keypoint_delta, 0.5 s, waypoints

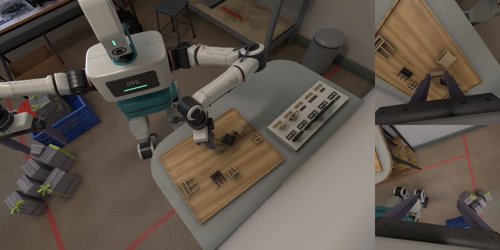R -589 602 289, 0 100 0, -97 0 -23, 128. L 20 752 345, 27 96 0, -1 0 100, 45. Base. Camera 833, -9 87 49, 99 11 0

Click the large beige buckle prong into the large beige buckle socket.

R500500500500500500500499500 L621479530409509481465508516 B500500500
